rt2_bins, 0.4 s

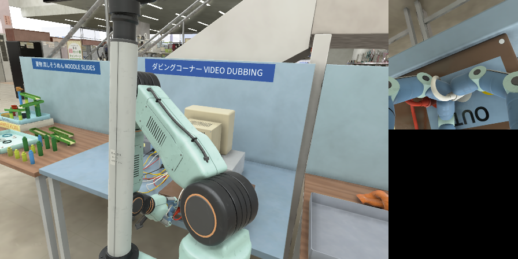R 271 286 41, 79 -15 -59, 56 54 62, 6, tips 0 -10 128, 13 -1 129, -9 -4 128. Base. Camera -411 -118 622, 87 40 -29, 43 -90 4

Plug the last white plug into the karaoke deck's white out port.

0 116 128 128 128 128 128 255 128 127 130 131 128 130 126 128 130 128 128 128
